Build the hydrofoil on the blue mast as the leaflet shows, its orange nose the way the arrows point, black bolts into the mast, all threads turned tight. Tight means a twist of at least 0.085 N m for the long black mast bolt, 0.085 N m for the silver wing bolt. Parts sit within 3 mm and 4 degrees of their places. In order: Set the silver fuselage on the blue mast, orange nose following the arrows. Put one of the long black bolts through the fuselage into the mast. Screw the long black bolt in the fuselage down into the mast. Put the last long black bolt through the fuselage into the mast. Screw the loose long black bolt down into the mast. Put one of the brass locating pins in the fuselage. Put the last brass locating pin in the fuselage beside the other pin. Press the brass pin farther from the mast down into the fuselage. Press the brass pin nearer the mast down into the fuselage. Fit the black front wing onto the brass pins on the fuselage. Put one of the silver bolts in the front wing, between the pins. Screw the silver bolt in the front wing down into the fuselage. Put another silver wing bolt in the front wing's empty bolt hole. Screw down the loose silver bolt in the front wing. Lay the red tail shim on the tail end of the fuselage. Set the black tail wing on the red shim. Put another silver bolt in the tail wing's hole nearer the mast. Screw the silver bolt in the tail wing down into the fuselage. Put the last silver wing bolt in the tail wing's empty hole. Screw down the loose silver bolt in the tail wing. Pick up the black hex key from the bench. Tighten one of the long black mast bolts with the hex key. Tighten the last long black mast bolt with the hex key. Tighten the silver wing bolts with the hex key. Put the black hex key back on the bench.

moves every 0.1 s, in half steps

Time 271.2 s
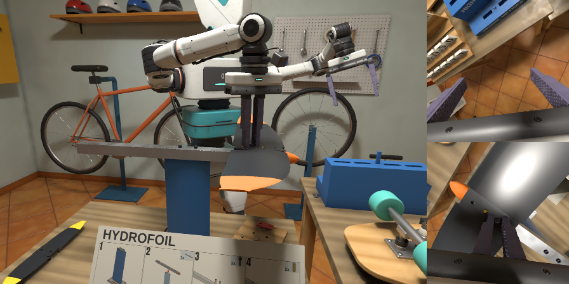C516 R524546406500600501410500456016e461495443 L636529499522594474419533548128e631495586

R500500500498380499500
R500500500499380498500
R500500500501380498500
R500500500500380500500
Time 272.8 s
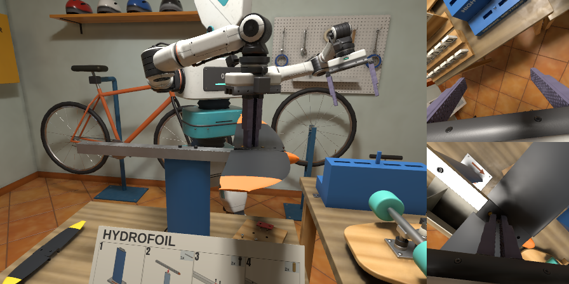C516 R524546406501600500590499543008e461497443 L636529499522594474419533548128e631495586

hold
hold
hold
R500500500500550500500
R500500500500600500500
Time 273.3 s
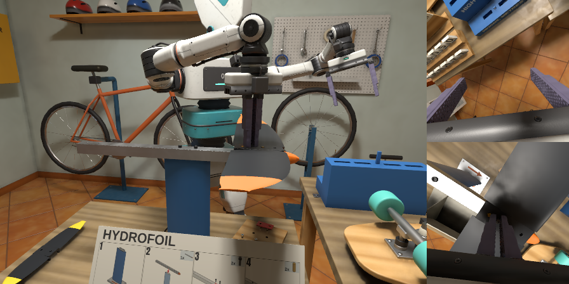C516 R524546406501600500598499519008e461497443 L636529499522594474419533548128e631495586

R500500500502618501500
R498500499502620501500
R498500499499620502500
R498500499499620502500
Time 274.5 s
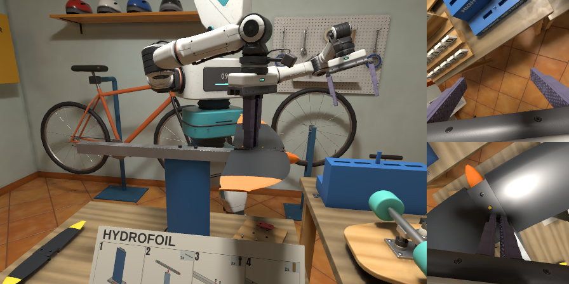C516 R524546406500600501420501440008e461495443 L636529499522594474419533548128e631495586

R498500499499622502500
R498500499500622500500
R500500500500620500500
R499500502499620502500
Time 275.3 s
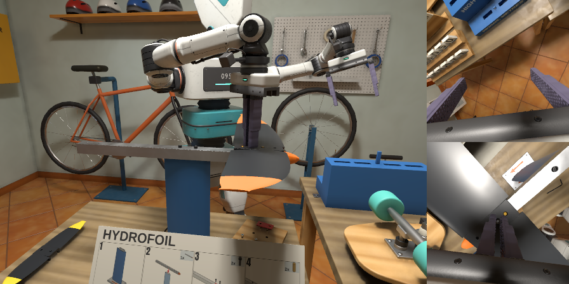C516 R524546406500600500460500591009e461494443 L636529499522594474419533548128e631495586

R499500502499622502500
R500500500502612501500
R502500501502570501500
R502500501500526500500
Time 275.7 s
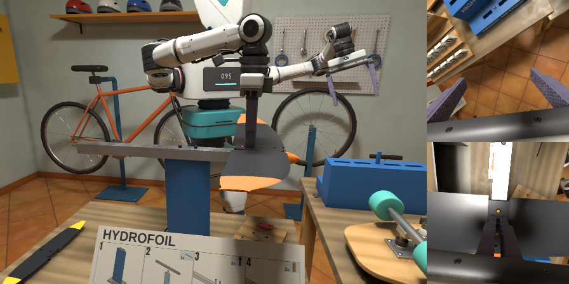C516 R524546406500600501523499597009e461494443 L636529499522594474419533548128e631495586

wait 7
R502500501500500500510
R502500501500500500509
hold
hold
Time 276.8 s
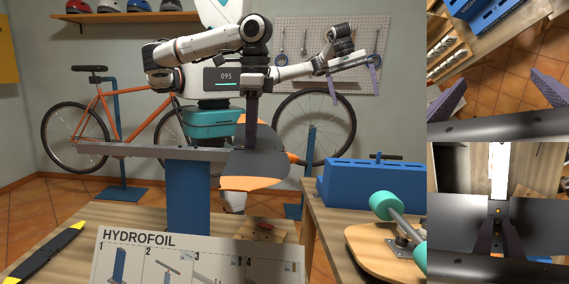C516 R524546406500600501523500597019e461494443 L636529499522594474419533548128e631495586

hold
hold
R498494499
R500482500
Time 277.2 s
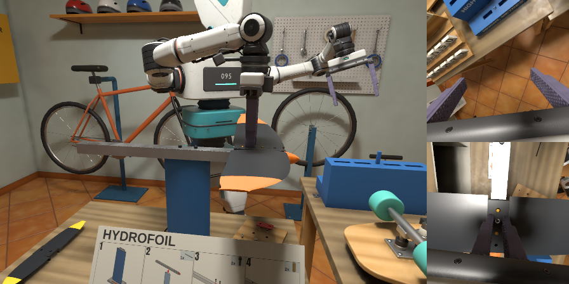C516 R524545406500600501524500597018e461494443 L636529499522594474419533548128e631495586

R498466501500498500508
R495450503501496498500
R478454512497480495500e462474502
R452474530494456490500
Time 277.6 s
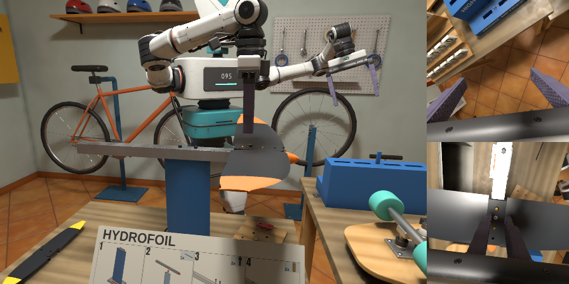C516 R521536408503600499512501599026e458489444 L636529499522594474419533548128e631495586

R434500544491440487500
R432526550490430485500
R438550551488424484500
R449562550485422486500
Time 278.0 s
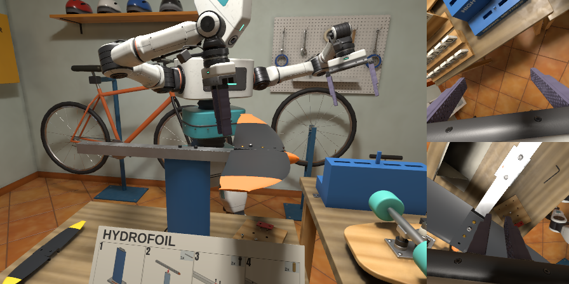C516 R507543418516599494461512591026e430495444 L636529499522594474419533548128e631495586

R459570549483422487500
R475578545480422488500
R489582540478422490500
R502588538476424489500
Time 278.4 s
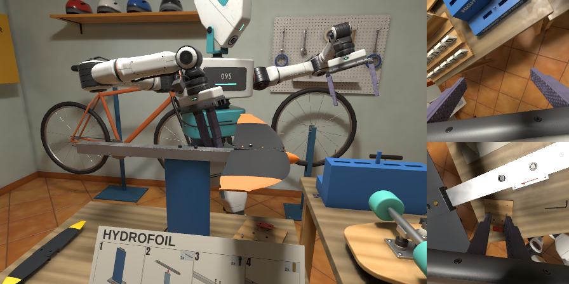C516 R502560428529595491420529552026e412506450 L636529499522594474419533548128e631495586

R515592537474424489500
R524594534472424490500e473532515
R529596531469426491500
R531598531467426493500
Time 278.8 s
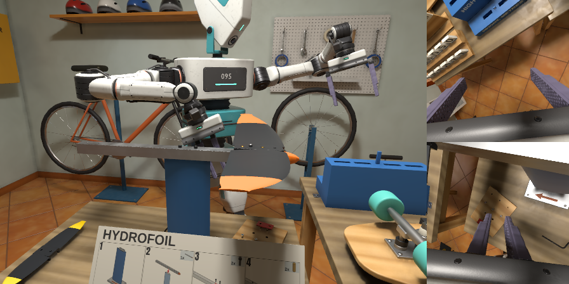C516 R508581435540591490409540494026e406514453 L636529499522594474419533548128e631495586

R529600531465426492500
R527600530463428492500
R527598528463428492500
R530598527460428493500e520536495
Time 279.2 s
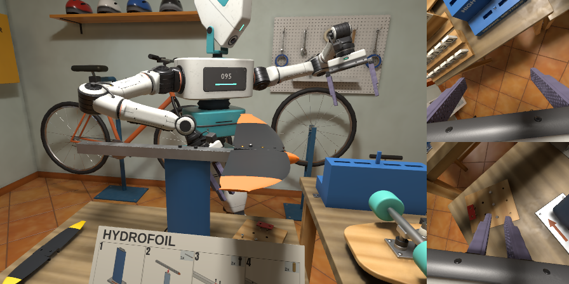C516 R514603442551586491430535437026e407523453 L636528499522594474419533548128e631495585

R530598525457430496500e530536490
R535594524457432498500e541540487
R537586523461436499500e547540486
R535568516467448499500e547532488
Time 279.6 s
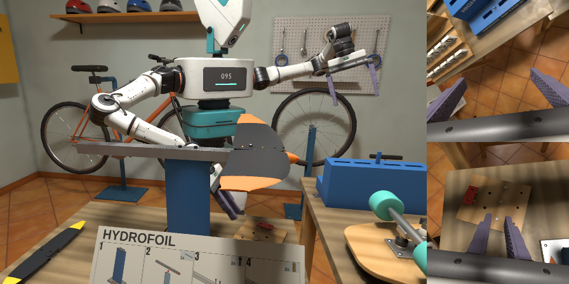C516 R522622447556582493471511405026e416531451 L636528499522594474419533548128e631495586

R528550510475462501500
R519530505485476502500
R510514503492488500500
R502506501
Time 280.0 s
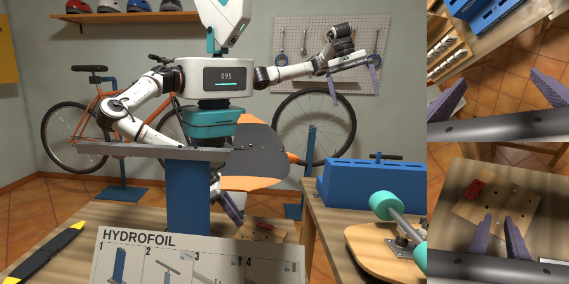C516 R525628448557582493487501401026e422535449 L636529499522594474419533548128e631495586

hold
R501498498500500500500
hold
R500500500
hold
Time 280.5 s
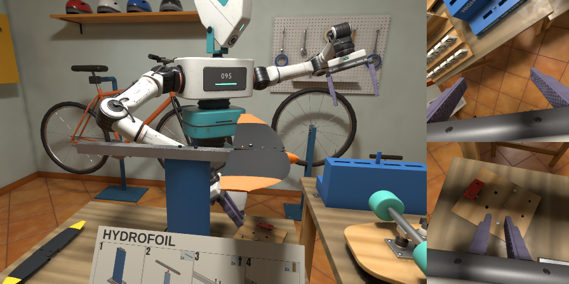C516 R525628448557582493487500401026e422535449 L636529499522594474419533548128e631495586

hold
R507510498
R516522496499500502500
R518534497
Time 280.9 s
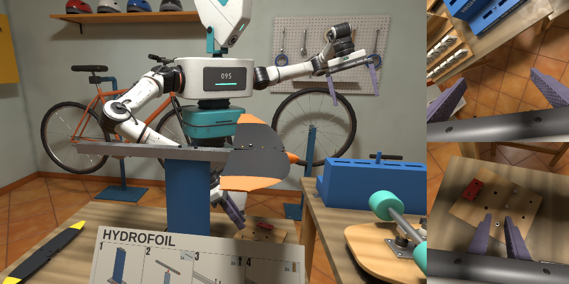C516 R527631447557582493487500401026e424536449 L636529499522594474419533548128e631495586

R514540496
R507538498
R502530499
R500522500
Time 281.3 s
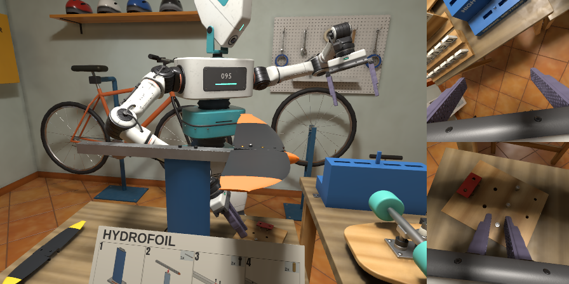C516 R529639447557582493487500401026e428541450 L636529499522594474419533548128e631495586

R500512500
R500506500
R500502500
hold
R498500499500500500474
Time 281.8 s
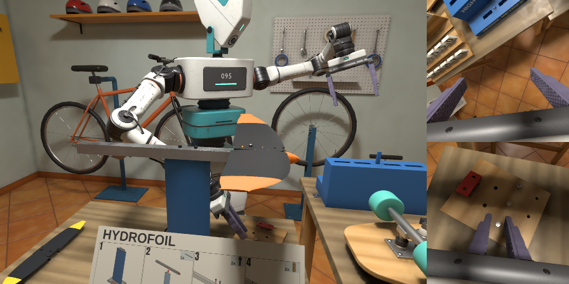C516 R529640447557582493487500401026e428543450 L636529499522594474419533548128e631495586

hold
R500500500
hold
hold
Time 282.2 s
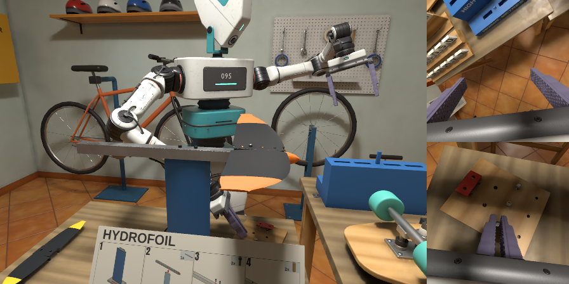C516 R529640447557582493487500401009e428543450 L636529499522594474419533548128e631495586

hold
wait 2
R500486500
R500472500e496478491
R500456500
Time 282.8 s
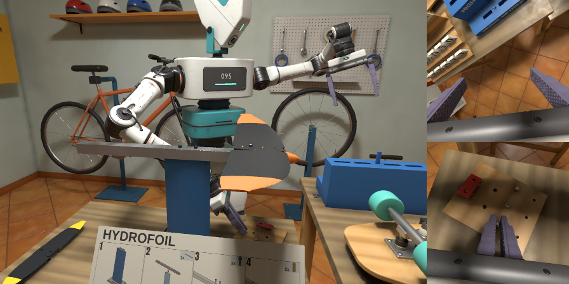C516 R529636447557582492487500401009e428541449 L636529499522594474419533548128e631495586

R498444499
R485422494499504498500
R470402489497510497500
R450394484495518495500e422452520
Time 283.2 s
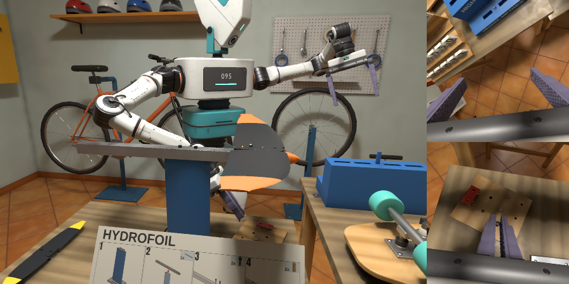C516 R524618445558581488482498402009e419533449 L636529499522594474419533548128e631495586

R440394477495524495500e415448528
R440392471497528495500e422452534
R445390466499530498500e435448532
R458386463504530501500
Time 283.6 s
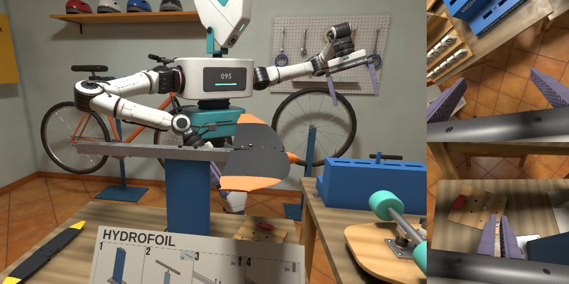C516 R511594439556579474461497408009e403521456 L636529499522594474419533548128e631496586

R469382462508532502500
R480382461509532505500
R487382459509532507500
R492382456507534506500
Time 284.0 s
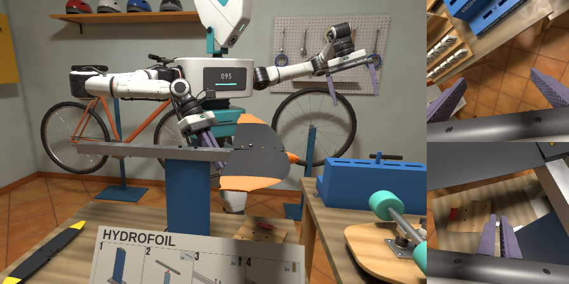C516 R507568430546582467440501420009e400512457 L636529499522594474419533548128e631495586

R495382451505534504500e533454478
R499386444503534503500e542450474
R501390436502536501500e546452476
R507404423498536499500
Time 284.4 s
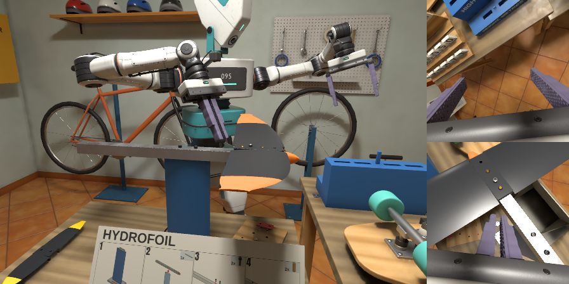C516 R507544418535584458421502438009e408502452 L636529499522594474419533548128e631495586

R509420415494532500500
R510444420494526500500
R511464430494518500500
R510482451496512501500
